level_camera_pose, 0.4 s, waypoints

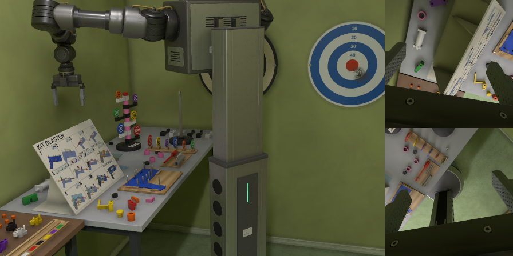R -30 74 2386, 0 100 0, 84 0 55, 110. L -538 360 1870, -1 100 0, 99 1 -14, 110. Base. Camera 716, -1 25 97, 100 3 0
R492519846500600500584500555110 L365590718499600500599501486110 B500500500

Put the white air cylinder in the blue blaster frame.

L365590717499600500599501486110 B551505613
